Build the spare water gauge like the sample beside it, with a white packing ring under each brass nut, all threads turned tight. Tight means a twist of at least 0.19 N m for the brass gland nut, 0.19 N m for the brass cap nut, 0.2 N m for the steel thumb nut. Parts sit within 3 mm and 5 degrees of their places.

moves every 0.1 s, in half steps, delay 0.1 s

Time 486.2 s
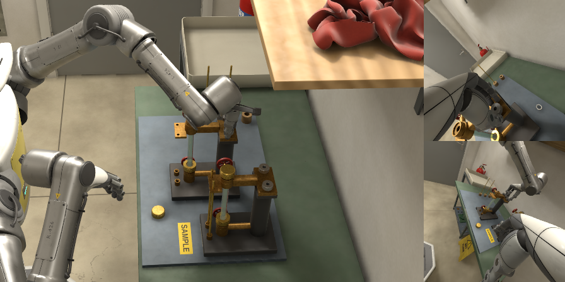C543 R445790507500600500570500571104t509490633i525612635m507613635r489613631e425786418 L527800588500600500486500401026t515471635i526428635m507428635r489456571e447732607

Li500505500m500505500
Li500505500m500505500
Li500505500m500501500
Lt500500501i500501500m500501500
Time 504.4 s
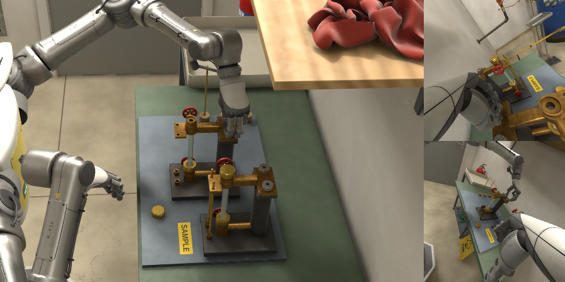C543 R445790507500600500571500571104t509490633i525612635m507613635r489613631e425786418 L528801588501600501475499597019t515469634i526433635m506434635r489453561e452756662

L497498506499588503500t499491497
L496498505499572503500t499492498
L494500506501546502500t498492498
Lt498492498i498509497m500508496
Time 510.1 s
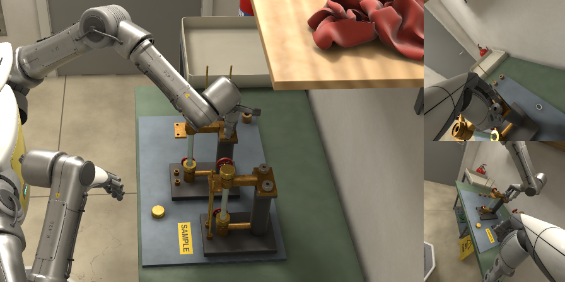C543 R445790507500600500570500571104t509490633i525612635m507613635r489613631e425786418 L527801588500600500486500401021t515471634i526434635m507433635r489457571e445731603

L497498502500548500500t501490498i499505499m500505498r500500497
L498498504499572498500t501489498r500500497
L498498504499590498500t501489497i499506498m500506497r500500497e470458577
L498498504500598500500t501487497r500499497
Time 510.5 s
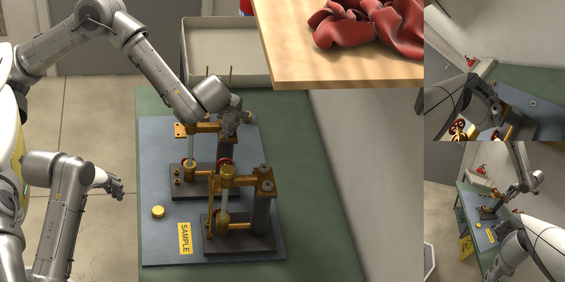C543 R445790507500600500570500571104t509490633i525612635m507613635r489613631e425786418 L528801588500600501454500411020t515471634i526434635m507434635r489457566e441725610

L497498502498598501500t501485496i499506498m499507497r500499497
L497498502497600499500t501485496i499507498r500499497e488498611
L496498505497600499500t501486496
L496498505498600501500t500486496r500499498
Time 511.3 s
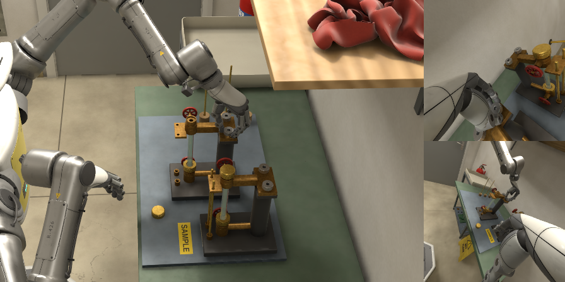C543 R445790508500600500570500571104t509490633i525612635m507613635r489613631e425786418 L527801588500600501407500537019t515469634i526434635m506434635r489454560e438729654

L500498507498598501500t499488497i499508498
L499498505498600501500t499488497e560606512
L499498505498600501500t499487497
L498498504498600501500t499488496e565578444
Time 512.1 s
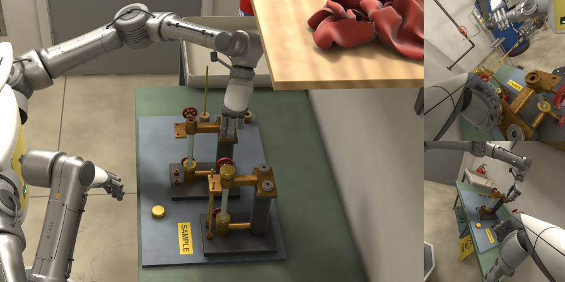C543 R445790507500600500570500571104t509490633i525612635m507613635r489613631e425786418 L528801588501600500526500597018t516468634i526433636m506434636r489453560e460764649

Lt498489497
Lt498489497
L497498506501500502500t498489497i498509497
Lt498489497
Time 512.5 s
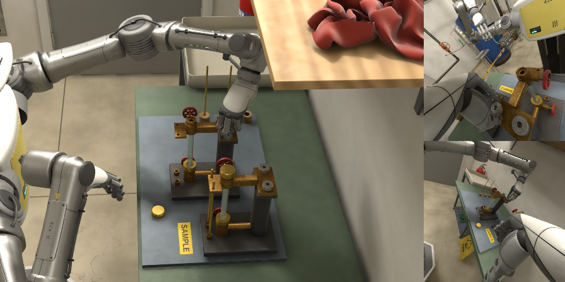C543 R445790507500600500570500571104t509490633i525612635m507613635r489613631e425786418 L527801588501600500546500589018t516468634i526433636m506434636r489453560e463764640

Lt498489497
Lt498490497i499508497
Lt499495499i499504499m500503499
Lt500501500i500499500m500499500
hold
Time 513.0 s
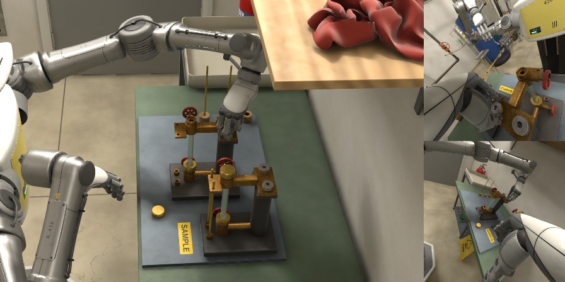C543 R445790507500600500570500571104t509490633i525612635m507613635r489613631e425786418 L527801588500600500546500589019t515469634i526433636m506433636r489453560e463764640

Lt500501500i500499500
Lt500501500m500500499
Lt500502500i500499500m500499500
Lt499505500i499494500m500494500r500501502
Li499493499m500492499r500502505
Lt500503500i499495499r500503507
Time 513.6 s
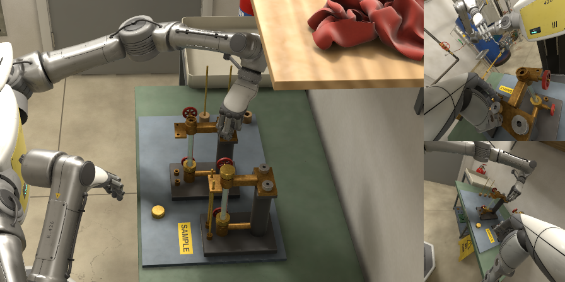C543 R445790507500600500570500571104t509490633i525612635m507613635r489613631e425786418 L528801588500600500546500589026t515471634i526429636m506430636r489454561e463764639

Li500499500m501498500r500502507
L496494500r500501506
L497490502
L497490502500480500500m500501500
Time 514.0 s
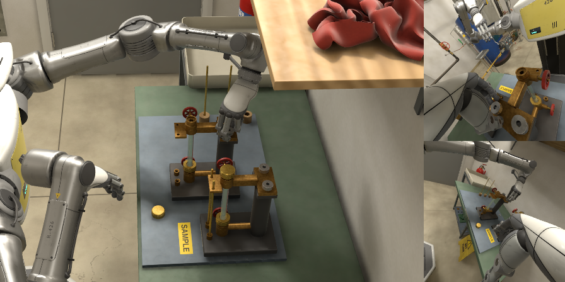C543 R445790508500600500570500571104t509490633i525612635m507613635r489613631e425786418 L528801588500600500546500589034t515474634i526424636m507424635r489457569e463764639

L497492502500450500500
L496494505499424498500
L494494506499404498500e449460601
L494496501499394498500e437434580
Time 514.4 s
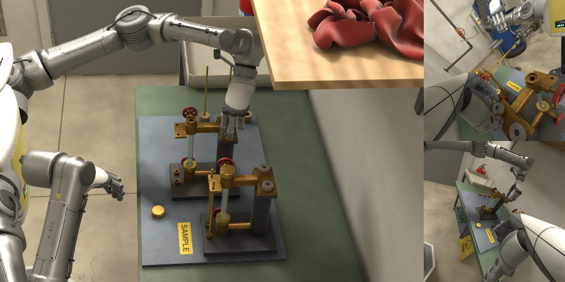C543 R445790507500600500570500571104t509490633i525612635m507613635r489613631e425786418 L528799588500600501514499599033t515474634i526425636m507425635r489457571e459762652

L495498499499392498500
L495498499496396498500e437408515
L496498500496400498500
L497498502498402497500
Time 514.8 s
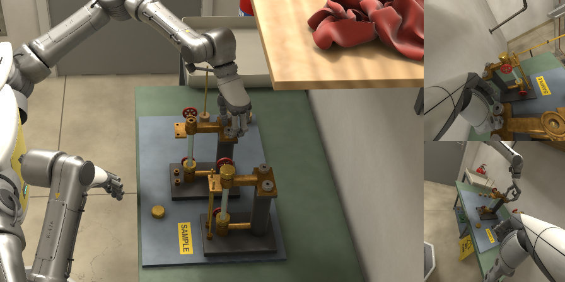C543 R445790508500600500570500571104t509490633i525612635m507613635r489613631e425786418 L528799588499600501440499580033t514474634i526425636m507425635r489457571e445744663

L496498500499404498500e456402419
L493500500499402498500
L497498502501396497500
L498498504502394499500e491460376
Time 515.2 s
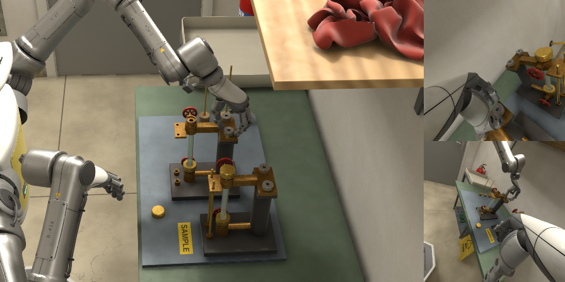C543 R445790507500600500570500571104t509490633i525612635m507613635r489613631e425786418 L527799588499600499400499509033t515474634i526425636m507425635r489457571e434721642

L499498503502392499500
L499498503503392498500
L498498501503392498500e524522373
L496500500502392499500e540546392
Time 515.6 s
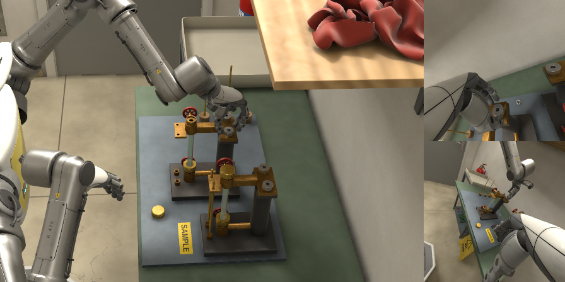C543 R445790507500600500570500571104t509490633i525612635m507613635r489613631e425786418 L528799588500600499418499443033t515474634i526425636m507425635r489457571e435719623

L496500500503392501500
L497504502501398502500
L496510500501414502500e558584444
L493514500501436502500e550576471
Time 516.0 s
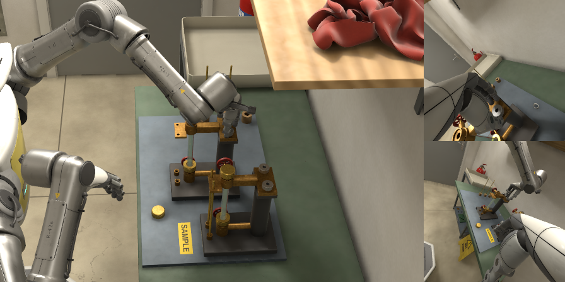C543 R445790507500600500571500571104t509490633i525612635m507613635r489613631e424785418 L528799588501600499484499401033t515474634i526425636m507425635r489457571e444730603

L495508503503466501500e531548487
hold
hold
L496500500
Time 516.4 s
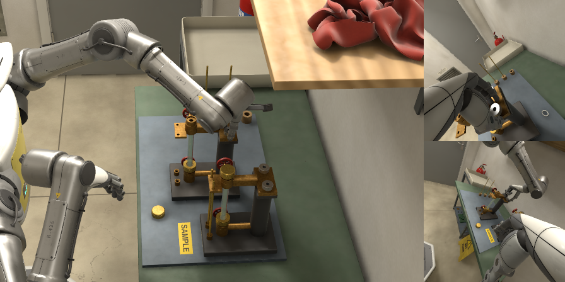C543 R445790508500600500570500571104t509490633i525612635m507613635r489613631e425785418 L528801588501600500514500401033t515474634i526425636m507425635r489457571e450739600

hold
Li500502500m500501500
Lt500497501i500506500m500505500
Lt501496501
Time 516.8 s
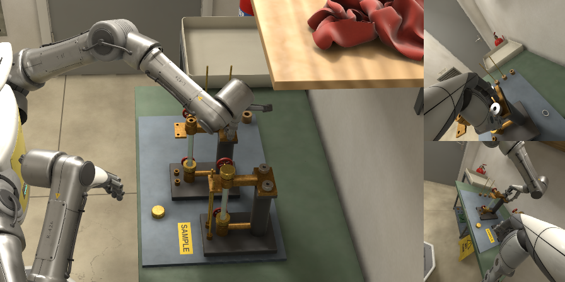C543 R445790507500600500570500571104t509490633i525612635m507613635r489613631e425785418 L527801588500600501513500401033t515474634i526425636m507425635r489457571e450739600

Lt501496500i500506500m500505500
Lt501494500i500507500m500505500
Lt500499500i500507500m500505500
Li500507500m500505500
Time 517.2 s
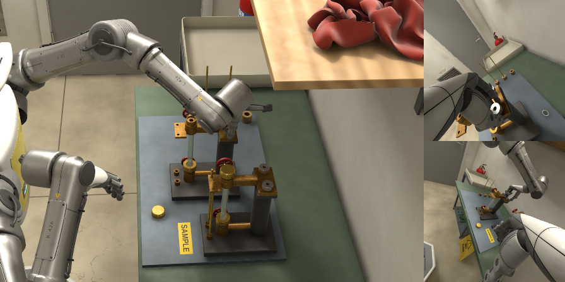C543 R445790507500600500570500571104t509490633i525612635m507613635r489613631e425785418 L527801588500600501513501401022t515470635i526433636m507432636r489457571e450739600

Lt501495499i499503499m500502499
Lt501487497i499505498m500504498r500500499
Lt502480495i498507497m499506497r500500497
L497500502498502501500t502477493i498510496m499509496
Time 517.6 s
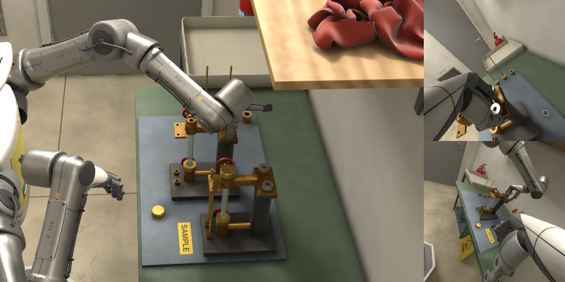C543 R445790507500600500570500571104t509490633i525612635m507613635r489613631e425786418 L527801588500600501513501401020t515470635i526435636m507433635r489457570e450739600

L497500502498522501500t502479493r500500497
L498500504500548500500t502479494i498511497r500500497
L498500504499572498500t502480494r500500497
L498500504499588498500t502479494r500500497e465444568
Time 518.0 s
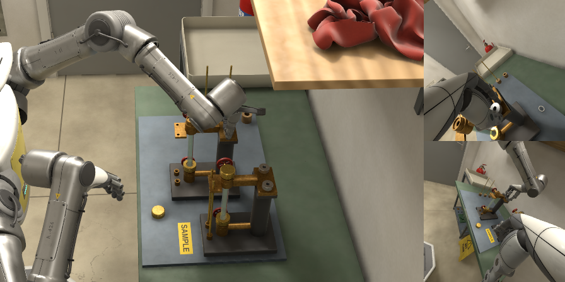C543 R445790507500600500570500571104t509490633i525612635m507613635r489613631e425785418 L528801588500600501481501402018t515469634i525435636m506434635r489456566e446731607

L498500504498596501500t502479494r500499497
L498500504498598501500t502479494r500499497
L498500504498598501500t501479493r500499497e477478601
L496500505498598501500t501479493r500499498
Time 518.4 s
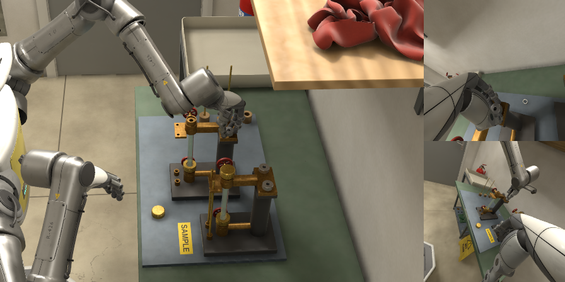C543 R445790507500600500570500571104t509490633i525612635m507613635r489613631e425786418 L528801588500600501426500432018t515469635i525435636m506434635r489456562e441724621

L496502505497598499500t501479493e489510610
L496502505497600499500t501479494r499498499
L496502505498598501500t501479494
L497502506498598501500t501480494e513552592
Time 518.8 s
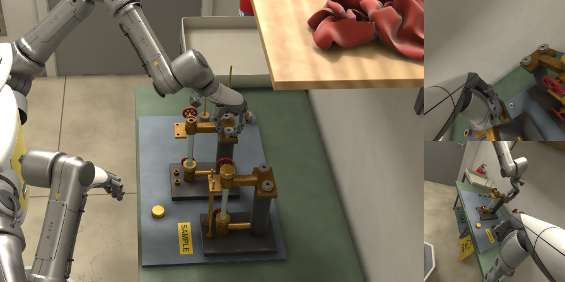C543 R445790508500600500570500571104t509490633i525612635m507613635r489613631e425786418 L527801588501600501400501500018t515468634i525434636m506434635r489454561e437725644

L499502505498598501500t501480494m500509496
L499502505498598501500t501480494
L499502505499598503500t500480494i499511496
L500500507501598502500t500481494
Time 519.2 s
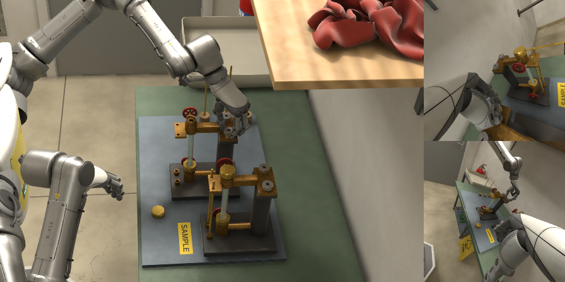C543 R445790507500600500570500571104t509490633i525612635m507613635r489613631e425786418 L527801588501600501425500566018t516468634i526434636m506433635r488453560e441738661

L499500505498600501500t500481494i498512496e559596494
L499500505498598501500t500481494
L498500504498588501500t500481494
L498500504499574503500t500481494e547544429
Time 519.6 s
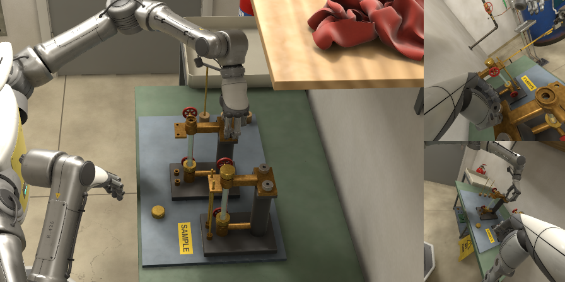C543 R445790508500600500570500571104t509490633i525612635m507613635r489613631e425786418 L528801588501600501488500599018t516468634i526433637m506434635r488453560e453757662

L495500503499546503500t500481494i497515495m500508497
L493500504t500482494m500506497
L492500507501504502500t500481494m500505498
Lt499482494i498517494
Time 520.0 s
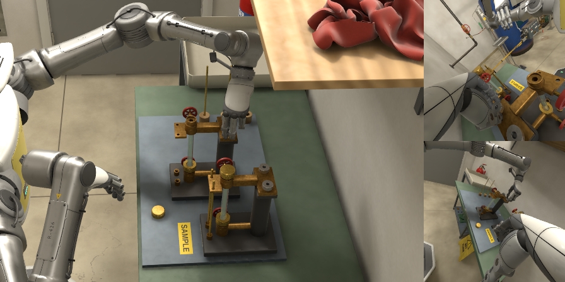C543 R445790507500600500570500571104t509490633i525612635m507613635r489613631e425786418 L528801588500600500515500599017t516467634i525431637m506436635r488453560e459763653

Lt499482495i498516495
L491500505500502500500t499485496i499514496m500504498
Lt500493498i499506498m500502499
Lt500500499i500499500m500499500
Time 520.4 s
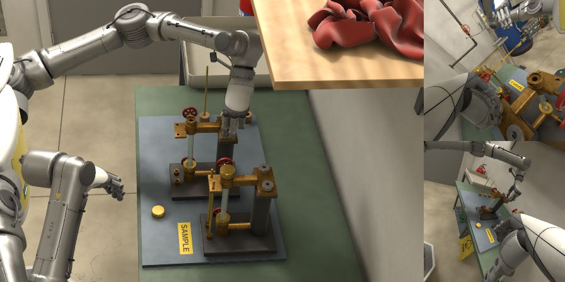C543 R445790507500600500570500571104t509490633i525612635m507613635r489613631e424786418 L528801588501600499515500599018t516467634i526431637m506436635r488453560e459763653

Lt500501500
L493500504i500499500m500499500
Lt500501500
Lt500502500i499498500m500499500
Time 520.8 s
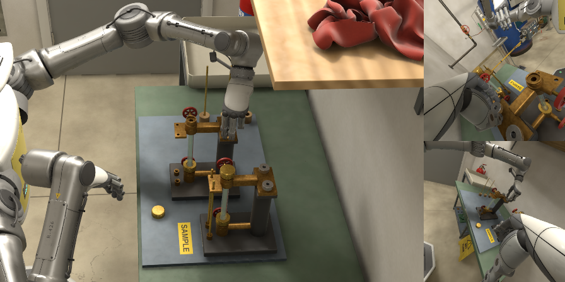C543 R445790507500600500570500571104t509490633i525612635m507613635r489613631e425786418 L528801588500600500516500599022t515469634i526429637m506433635r488453560e459763653

Lt499506499i499494499m501494499r500501502
Lt499509500i500493499m501490499r501502506
Lt498509500i501495499m501490499r501503507
Lt499507500i501499499m501496500r500502507
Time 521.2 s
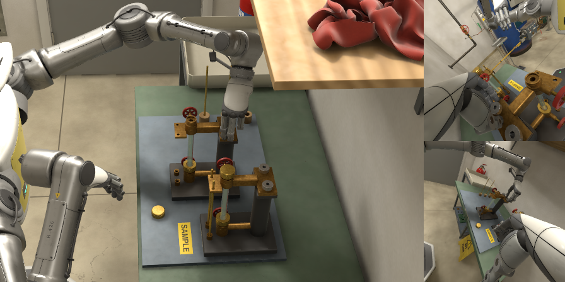C543 R445790508500600500570500571104t509490633i525612635m507613635r489613631e425786418 L527801588500600500516500599035t514475634i525424636m506425635r489455564e459763653

Lm500500501r500501505
Li500501500
L497490502r500500502
L497478502t500500501
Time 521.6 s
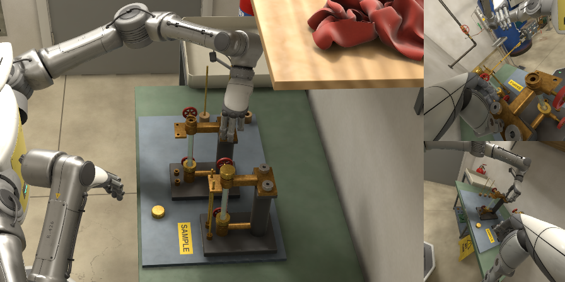C543 R445790507500600500570500571104t509490633i525612635m507613635r489613631e425786418 L527801588500600500516500599041t514480634i526424635m507423635r489457570e459763653

L497470502t500497501
L497468502t501495501
L497478502t501495500
hold
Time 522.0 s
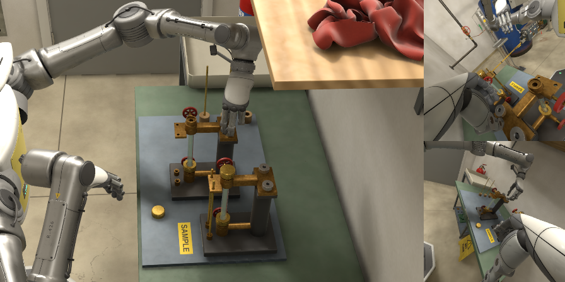C543 R445790507500600500570500571104t509490633i525612635m507613635r489613631e425786418 L527795588500600500516500599037t514477635i526424636m507423636r489456571e459761651

hold
hold
Lt500502501i500496501m500503499
Lt498511502i498485503m499516489
Lt496524501i494474501m499524472
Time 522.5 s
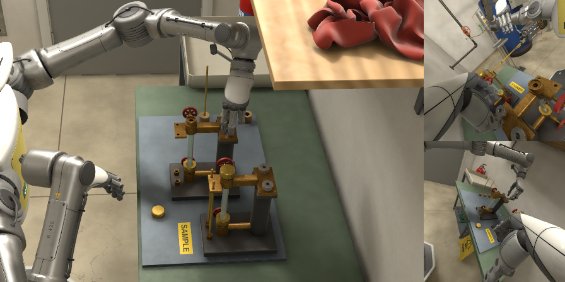C543 R445790508500600500570500571104t509490633i525612635m507613635r489613631e425786418 L527795588500600500516500599037t514476635i526421636m507425635r489456571e459761651

Lt495530498i494472498m500525453
Lt497524497i494479496m502513459
Li495489497m501504475
hold
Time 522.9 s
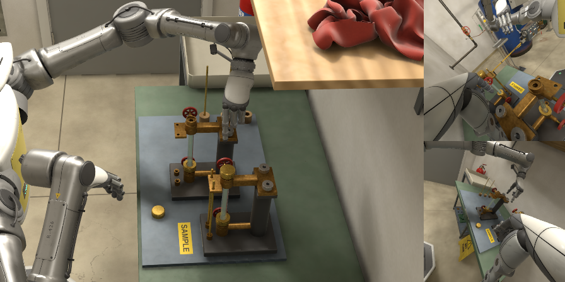C543 R445790508500600500570500571104t509490633i525612635m507613635r489613631e425786418 L527795588500600500516500599070t509508634i519390635m507453585r489456571e459761651

Lm500500497
Lt500498500i500501500
L495498515500498500500t501494500i500504501
L493498532499494498500t501491500i500507501
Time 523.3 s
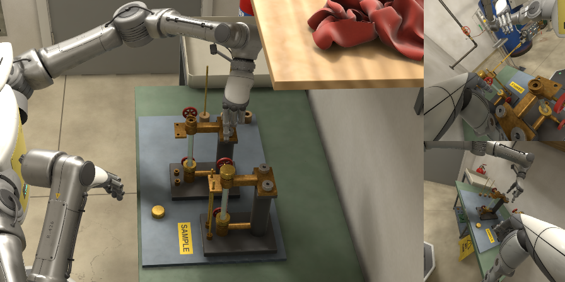C543 R445790507500600500570500571104t509490633i525612635m507613635r489613631e425786418 L527795588500600500516500599071t509508633i516389634m507453580r489456571e459761651

L487496558498490497500t502490500i500509501e477494552
L482496584497488495500t502490500i500511500e464492574
L478494602496484493500t502490498i500511500
L477496612496482493500t502489495i500510496
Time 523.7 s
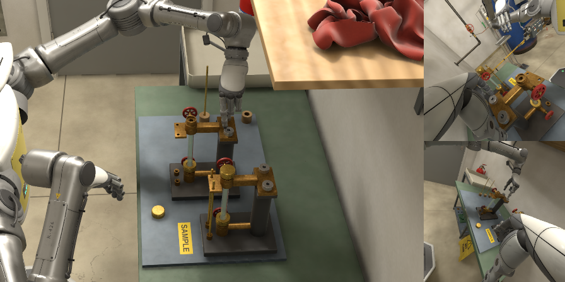C543 R445790508500600500570500571104t509490633i525612635m507613635r489613631e425786418 L525795603503600499508501600053t511496633i516401635m507453580r489456571e453759663

L474496616496482493500t502489491i500510492
L476496615495482496500t502490491i500510490e438504577
L477496617497482495500t502490494i500510492e439502567
L476494615496482493500t502491497i501510496e439506563
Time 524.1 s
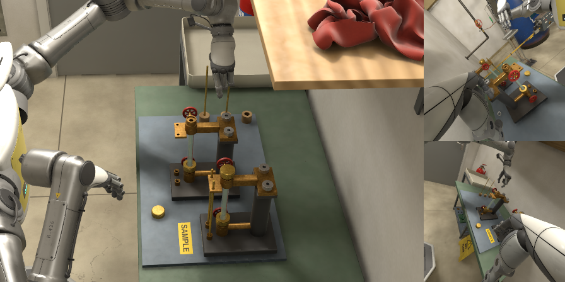C543 R445790508500600500570500571104t509490633i525612635m507613635r489613631e425786418 L520794628509600496494504600032t514482624i516415626m507453580r489456571e440761683

L476496615498482492500i501510499e439508558
L476496615499482494500i501510500e441508550
L478500607499482494500t501498500i501506500e448510542
L481506592499484494500t501497500i501506499e453510534
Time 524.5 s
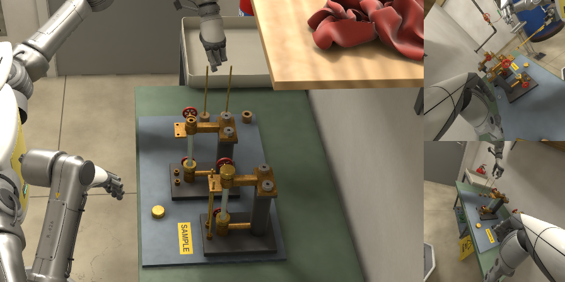C543 R445790508500600500570500571104t509490633i525612635m507613635r489613631e425786418 L515794653515599496480507598018t516475622i517428624m507453580r489456571e425762696

L486516561t501495500
L493524527500496500500i500503500
L497520506t501495500
Lt500499500i500501500
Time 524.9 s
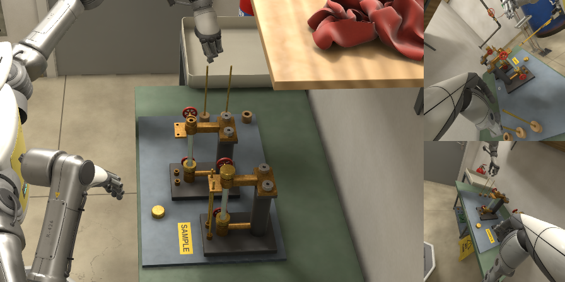C543 R445790508500600500570500571104t509490633i525612635m507613635r489613631e425786418 L513798664517598496474508596012t516470622i518432624m507453580r489456571e417764702

Lt500494499i501506498m500500498r500500499
L497498499t500498500i500501500m499500500r500500501
Li500499500m500500501
Lr500500501
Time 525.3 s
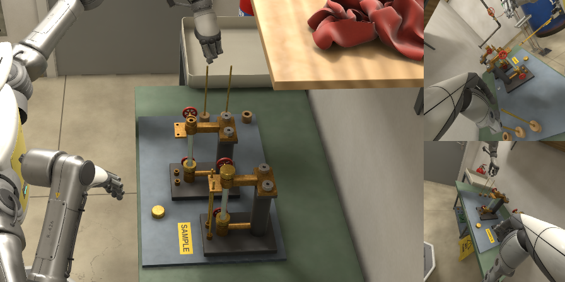C543 R445790508500600500570500571104t509490633i525612635m507613635r489613631e425786418 L513798664517598496474508596006t517466622i519434623m506453579r489457571e417765702

L499498498
L498498497
hold
hold
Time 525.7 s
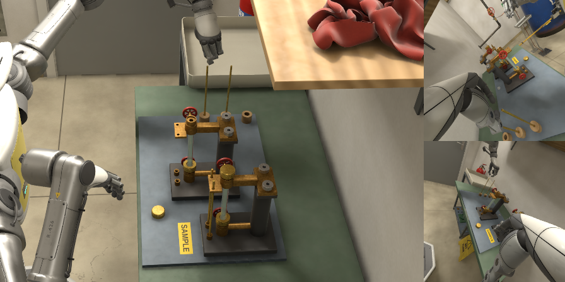C543 R445790508500600500570500571104t509490633i525612635m507613635r489613631e425786418 L513798663517598496474508596008t517466622i518432623m507453581r489456572e417765702

hold
L497508499
L499522498
L499528498501500497500
L497528499
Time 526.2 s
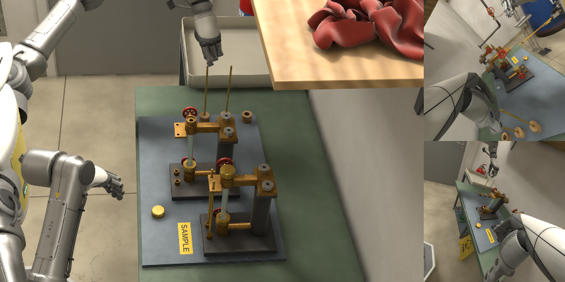C543 R445790508500600500570500571104t509490633i525612635m507613635r489613631e425786418 L513801663517598496474508596008t517466622i518432623m507453581r489456572e417765703

L497524499
L497520499
L497512499
hold
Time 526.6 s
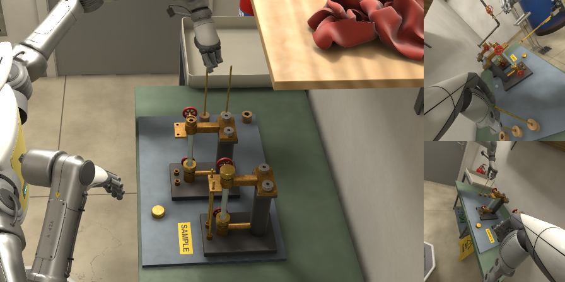C543 R445790508500600500570500571104t509490633i525612635m507613635r489613631e425786418 L514807663518598497474508596008t517466622i518432623m507453581r489456572e416768704

L497498499
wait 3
Lt500497500i500503500
Lt501495500i500505500
hold
Lt501495500i501505500
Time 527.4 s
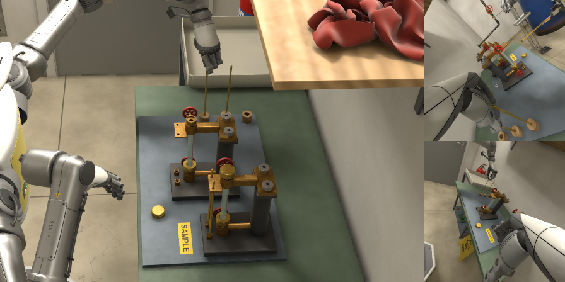C543 R445790508500600500570500571104t509490633i525612635m507613635r489613631e425786418 L514807663518598497474508596004t517464622i518434624m507453581r489456572e416768704

Lt501495500i501505500
Li501505500
Lt501495500i500505500
Lt500498499i500502498m500500499r500500499
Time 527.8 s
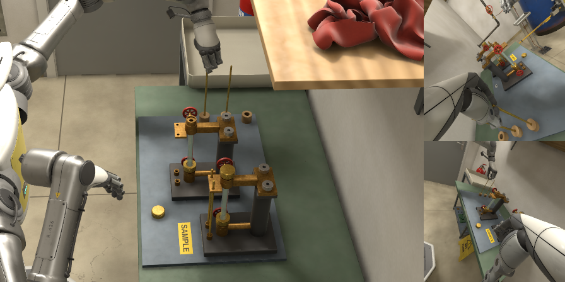C543 R445790508500600500570500571104t509490633i525612635m507613635r489613631e425786418 L514807663518598497474508596000t518459622i519439624m507453580r489456572e416768704

Lt500495498i500505497m500500497r500500497
Lt500494497i501506496m500500496
Lr500500497
Lt500494498m500500497r500500497
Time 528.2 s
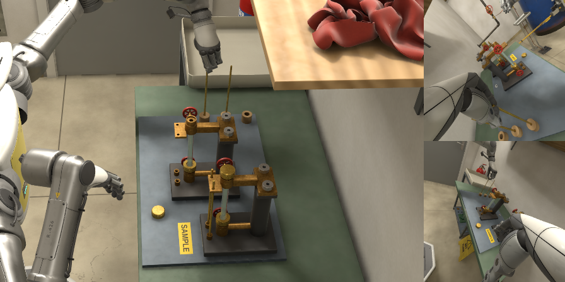C543 R445790508500600500570500571104t509490633i525612635m507613635r489613631e425786418 L514807663518598497474508596000t518458622i519440623m507453578r489456569e416768704

Lt500494498m500500497r500500497
Lt500494498m500500497r500500497
Lt500494498m500500497r500499497
Lm500500497r500502500
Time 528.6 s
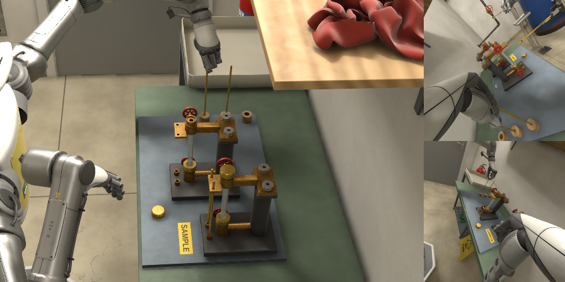C543 R445790508500600500570500571104t509490633i525612635m507613635r489613631e425786418 L514807663518598497474508596000t518458622i519440623m507453574r489456566e416768704

Lr500501500
hold
Lr500501501
hold
hold
Lr500501501
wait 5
L497496499
L497492499
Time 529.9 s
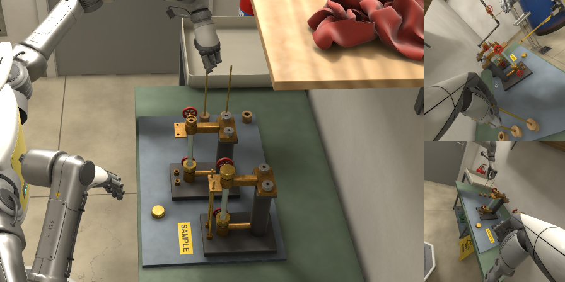C543 R445790508500600500570500571104t509490633i525612635m507613635r489613631e425786418 L514807663518598497474508596000t518458622i519440623m507453571r489459567e416768704

L497488499
L496486498
L495480496
L493474495e503486494
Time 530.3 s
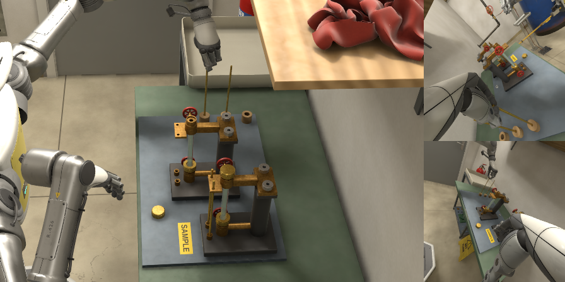C543 R445790508500600500570500571104t509490633i525612635m507613635r489613631e425786418 L513805663518598497474508596000t518458622i519440623m507453571r489459567e416767704

L488466491
L484460484
L480456477500502500500
L475452473
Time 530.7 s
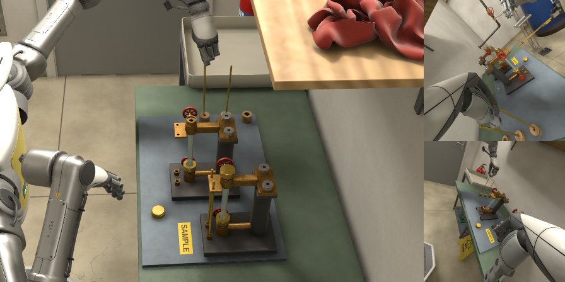C543 R445790508500600500570500571104t509490633i525612635m507613635r489613631e425786418 L511798660518598497474508596000t518458622i519440623m507453571r489459567e415764703

L468452465
L463450459
L459452452498502501500e486474496
L458452448
